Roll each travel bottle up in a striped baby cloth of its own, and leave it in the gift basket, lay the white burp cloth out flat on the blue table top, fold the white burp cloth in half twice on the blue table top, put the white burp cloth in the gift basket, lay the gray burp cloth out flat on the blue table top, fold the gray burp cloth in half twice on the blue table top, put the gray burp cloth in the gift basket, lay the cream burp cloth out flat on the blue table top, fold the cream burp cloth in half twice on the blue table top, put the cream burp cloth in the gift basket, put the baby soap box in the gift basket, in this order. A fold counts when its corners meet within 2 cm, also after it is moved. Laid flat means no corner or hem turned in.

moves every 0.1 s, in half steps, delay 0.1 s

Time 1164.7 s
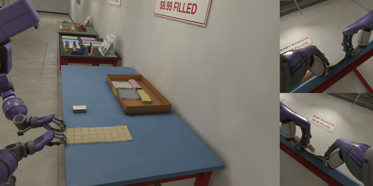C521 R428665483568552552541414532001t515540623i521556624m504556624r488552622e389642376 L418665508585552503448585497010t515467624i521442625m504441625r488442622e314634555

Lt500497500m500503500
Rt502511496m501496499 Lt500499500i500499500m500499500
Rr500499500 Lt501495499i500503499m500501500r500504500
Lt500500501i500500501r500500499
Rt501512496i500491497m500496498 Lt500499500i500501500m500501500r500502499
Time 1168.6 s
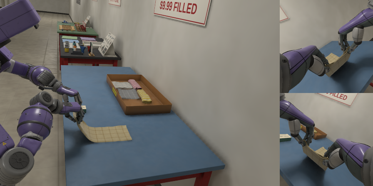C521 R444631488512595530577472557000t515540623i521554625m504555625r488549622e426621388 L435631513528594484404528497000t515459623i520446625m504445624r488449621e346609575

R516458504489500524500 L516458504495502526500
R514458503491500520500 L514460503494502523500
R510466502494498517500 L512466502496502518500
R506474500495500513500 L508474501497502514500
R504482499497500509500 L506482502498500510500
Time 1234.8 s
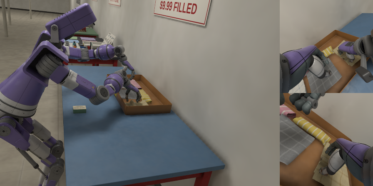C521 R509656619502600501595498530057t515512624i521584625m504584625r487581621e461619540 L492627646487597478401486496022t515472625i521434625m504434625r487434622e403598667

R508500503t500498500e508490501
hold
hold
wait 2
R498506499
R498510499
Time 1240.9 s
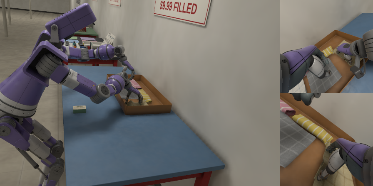C521 R510661620501600501595499530078t515502626i521593626m504597625r487595622e461619541 L492627646487597478401486496022t515472625i521434625m504434625r487434622e403598667

R504506499t500500499m500499500r500497500
R504506499t500498499i500501499
R504504499t500497499i500502499m500501500
Rr500498500
Ri500501499m500499500r500497500
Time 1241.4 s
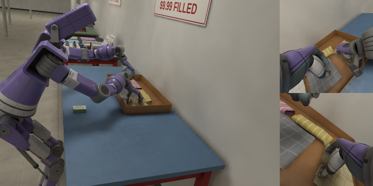C521 R510661620501600500595499530077t515502625i521592626m504596625r487592622e461619541 L492627646487597478401486496022t515472625i521434625m504434625r487434622e403598667

Rt500499499m500499500
Rt500498500
Rt500499500i500499500m500499500r500499500
Rm500498500r500498500
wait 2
R500506500
hold
R501508498497500501500
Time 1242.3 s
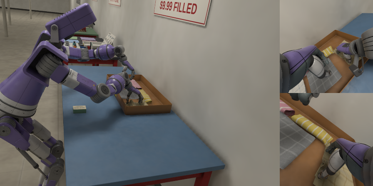C521 R511661620501600500595499530077t514500625i521592625m504593625r487588622e461619541 L492627646487597478401486496022t515472625i521434625m504434625r487434622e403598667

R501508498
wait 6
R501508498
Rt500496500i500503501m500504501r500505501
R503508499t500491499i500507500m500509500r500511500
R504508499t501488498i500512499m500512500r500515500
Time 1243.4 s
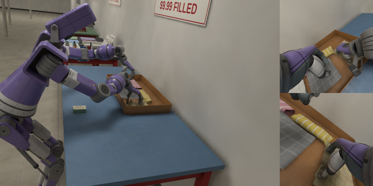C521 R511661620501600500595499530082t514498625i521594626m504596626r487591622e461618542 L492627646487597478401486496022t515472625i521434625m504434625r487434622e403598667

R504508499t501490498i500511498m500510499
R504508499t501493498i500508498m500507500r500508499
Rm500504500
R504506499m500504500
Ri501501499
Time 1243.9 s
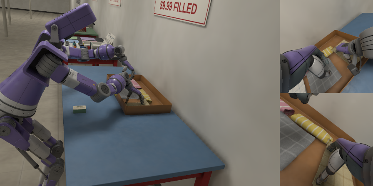C521 R511662621501600500595499530096t515487623i521608623m504606625r487606621e461618542 L492627646487597478401486496022t515472625i521434625m504434625r487434622e403598667

hold
R503506499i501500500
Ri500501500
Rt500500499
Rt500501500
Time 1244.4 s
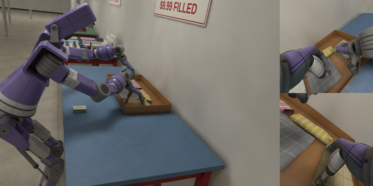C521 R512662621501600500595499530096t515486622i521607624m504606625r487606621e461618542 L492627646487597478401486496022t515472625i521434625m504434625r487434622e403598667

Rt500502500
Rt500503501
Rt501504501i500499500
Rt501504501
Rt501505502
Rt501504501i500499501m501501500
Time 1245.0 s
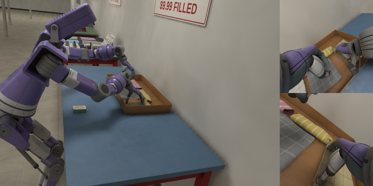C521 R512662621501600500595499530096t516490623i521607623m504608625r487606621e461618542 L492627646487597478401486496022t515472625i521434625m504434625r487434622e403598667

Rt500503501m501500500
Rt500502500i500498501
hold
Rm500499500
hold
R500506500i499499500
Rm500499500
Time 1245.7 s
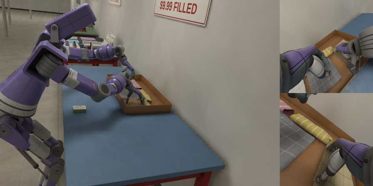C521 R512662621501600500595499530096t516491623i521606624m504608625r487606621e461618542 L492627646487597478401486496022t515472625i521434625m504434625r487434622e403598667

hold
Rm500498501
Ri500498500
Ri500496501
Ri500496501
Ri500495502
Ri500494502
Ri500493502m500498500
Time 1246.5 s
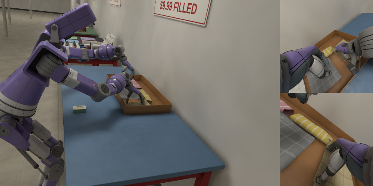C521 R512661621501600500595499530096t515490623i521603625m504607625r487606621e461618542 L492627646487597478401486496022t515472625i521434625m504434625r487434622e403598667

hold
Ri500494501
Ri500494501
hold
Ri500495501
Ri500494501m501501500
Rm501502500
Ri500494501
Ri501494502m500502500
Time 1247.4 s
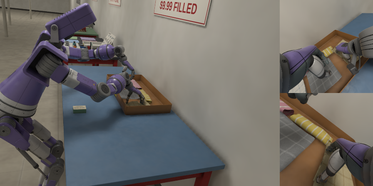C521 R512661621501600500595499530095t515491623i520597626m505605625r487606621e461618542 L492627646487597478401486496022t515472625i521434625m504434625r487434622e403598667

hold
R501504498m499502500
R501498498m499501500
R498488499e512486496
R498476499t500499500i500498500m500499500e520476492
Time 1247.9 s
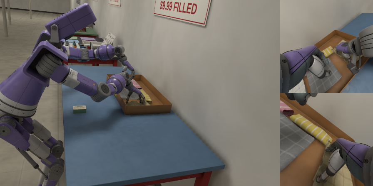C521 R512660621501600500595499530093t516492623i521593628m504607625r487606621e462617542 L492628646487597478401486496022t515472625i521434625m504434625r487434622e403598667

R501470498502498501500t499501501i499499500m500495500r500496500e521476490
R503476499504494499500t499500501i500507499e516486487
R504482499506490500500t500505501i500505498m500496500r500495500
R505486498509484499500i500503499m500495500r500495500
R505488498511480498500t500506500i500501499m500495500r500494500
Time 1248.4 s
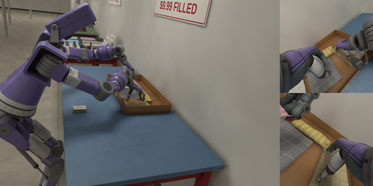C521 R513654621501600504593497537088t515495624i521595627m504601625r487600621e466614537 L492628646487597478401486496022t515472625i521434625m504434625r487434622e403598667

R505492498514478497500i500504498m500495500r500495500
R505494498516476497500t500505500i500500498m500495500r500494500
R507496498513476498500i500498498m500495500
R507498498513476498500t500505500i500509498m500495500r500495500
R506496500514478497500m500495500
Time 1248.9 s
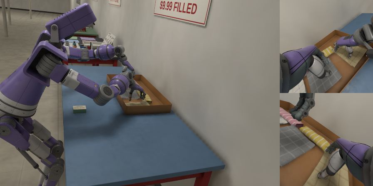C521 R514653621502598518582488556078t515503624i521601626m504592625r487591621e468617528 L492627646487597478401486496022t515472625i521434625m504434625r487434622e403598667

R507498498514478497500t500504501i500498500m500499500
R505498498513476498500t500502500i500497500m500499500r500498500
R505500498513476498500t500504500i500496499m500495500r500494500
R506500500515478499500i500498498m500495500
R508502501515478499500t500503500i500495498m500495500r500495500
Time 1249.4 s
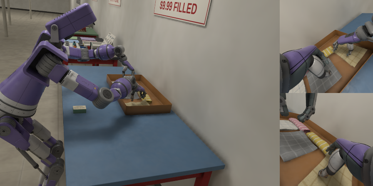C521 R516652621499595530568479570067t515508625i521593626m504586625r487585621e469618522 L492627646487597478401486496022t515472625i521434625m504434625r487434622e403598667

R508502501514478497500t500504500i500492499m500495500r500495500
R508502501514476497500t500508500i500489500m500495500r500495500
R506504502513478498500t500509500i500488500m500495500r500495500
R508504503513478498500i500488500m500495500r500495500
R507506505514476497500i500495500m500495500r500495500
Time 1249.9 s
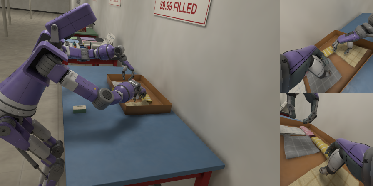C521 R517653622494592540554469579047t515517625i521578625m504579625r488578621e469617520 L492627646487597478401486496022t515472625i521434625m504434625r487434622e403598667

R507508505514476497500t500503500i500495500m500495500r500495500
R507510505514476497500t500503500i500495500m500495500r500495500
R507508505514478497500t500504500m500495500r500495500
R506508507511482498500t500504500i500495500m500495500r500496500
R504508506509484499500t500505500i500495500m500495500r500496500
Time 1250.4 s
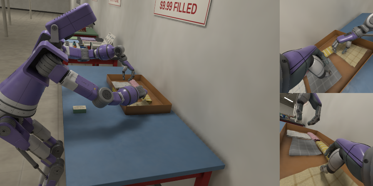C521 R519655623487586549537458583034t515522625i521570625m504571625r488570621e467618527 L492627646487597478401486496022t515472625i521434625m504434625r487434622e403598667

R503506503507488498500t500505500i500495500m500495500r500496500
R501502503505492498500t500505500
Rt500505499i500497500
Rt500502500i501500500
R500502500
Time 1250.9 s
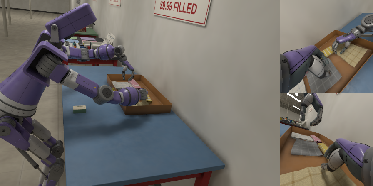C521 R519655624485584551531454584022t516528624i521565625m504566625r488566621e467616531 L492627646487597478401486496022t515472625i521434625m504434625r487434622e403598667

Ri500501500
hold
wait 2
R499492497 L497500501t500501500m500499500
R497482497498500499500t500499500r500501500 L492498504t500502500i500498500m500498500r500498500
R491470495499500497500 L490496505
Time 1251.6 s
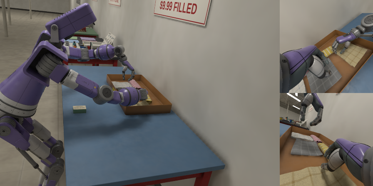C521 R519654624485585551531455584023t515528625i521566625m504566625r488566621e467617530 L492627646487597478401486496024t515472625i521434625m504433625r487433622e403598668

R488460491499498496500t500498500i500502500m500501500r500502500 L485496507t500502500i500498500m500498500r500498500
R482454485498496493500e514496450 L478494509t500504500i500497500m500497500r500497500
R475450482495496490500t500498500i500502500m500502500r500502500 L473494509t500502500i500498500m500498500r500498500
R464458476493494485500t500496500i500504500m500504500r500504500 L468494512t501506500i500495500m500495500r500495500
R459466472492492482500t500498500i500502500m500502500r500502500 L468494512t501502500i500498500m500498500r500498500
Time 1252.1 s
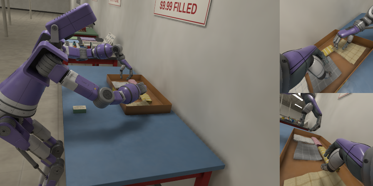C521 R514642620491587548524455586029t515525625i521569625m504569625r488570621e470616516 L486626649487597478401486496032t515477625i521429625m504429625r487429622e397597670

R460474470490490479500t500495500i500505500m500506500r500505500 L468492512t500506500i500494500m500494500r500494500
R462478471491490478500t500499500i500502500m500502500r500501500 L471494509t500502500i500498500m500498500r500498500
R462480471492490476500t500494500i500506500m500506500r500506500 L473496509t500506500i500494500m500494500r500494500
R463486474491490478500t500498500i500501500m500501500r500501500 L476496508t500502500i500499500m500499500r500499500
R463488474489490477500t500493500i500506500m500506500r500506500 L476494508t500506500i500495500m500495500r500495500
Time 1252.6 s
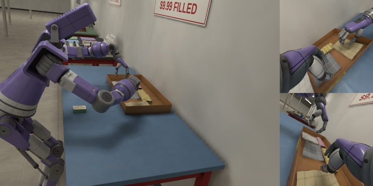C521 R505637612505591541509459591040t515520625i521574625m504574625r488575621e471614503 L479625651488597478401486496044t515483625i521423625m504423626r487423622e390596673

R464490472489490477500t500499500i500501500m500501500r500501500 L476496506t500502500i500499500m500499500r500498500
R462494471492490476500t500494500i500506500m500506500r500506500 L475496510t500506500i500494500m500494500r500494500
R462498471492490476500t500499500i500501500m500501500r500502500 L475496510t500502500i500498500m500498500r500498500
R462502471489490477500t500493500i500506500m500506500r500507500 L475496510t500506500i500494500m500494500r500494500
R462502469489490477500t500498500i500502500m500501500r500501500 L476496508t500502500i500498500m500498500r500498500
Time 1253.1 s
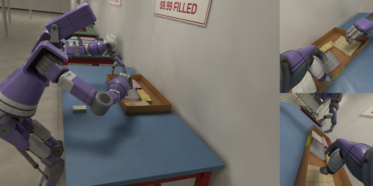C521 R494636604524591534491467594051t515514625i521580626m504580626r487581621e471613494 L472623654488597478401486496056t515489625i521418625m504418626r487417622e383595675

R462506469489490477500t500494500i500506500m500506500r500506500 L477496511t500506500i500494500m500494500r500494500
R460508468492490476500t500498500i500502500m500502500r500502500 L477496511t500502500i500498500m500498500r500498500
R460512468492490476500t500493500i500507500m500507500r500507500 L475496510t500506500i500494500m500494500r500494500
R462516469489490477500t500497500i500502500m500502500r500502500 L475496510t500503500i500497500m501497500r500497500
R462518469489490477500t500493500i500507500m500507500r500506500 L478496509t500506500i500494500m501494500r501494500
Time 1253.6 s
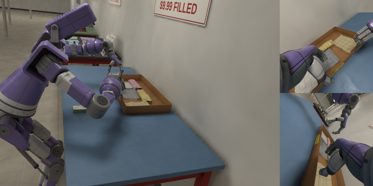C521 R486637596539587530478477595065t515507625i521587626m504587626r487588622e468614486 L466622656488597478401486496068t515495625i521411625m504411626r487410622e376592676

R462522469489490477500t500496500i500503500m500504500r500503500 L479496510t500503500i500497500m500497500r501497500
R467520473490492479500t500493500i500507500m500507500r500507500 L482496508t500505500i500496500m500495500r500496500
R471520474492494482500t500496500i500504500m500504500r500504500 L485496507i500497500r500497500
R477516481494494487500t500496500i500504500m500504500r500504500e492500482 L487498506t500503500i500497500m500497500
R486512486497496490500e496498488 L492500505
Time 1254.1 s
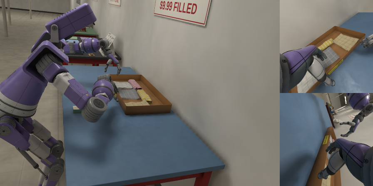C521 R478642589553580526469490594080t515499625i521594626m504594626r487595622e465615480 L461621658487597478401486496081t515501625i521405625m504405626r488405622e371590677

R494508493498498495500 L495500502
hold
hold
hold
B499500500
B493500500
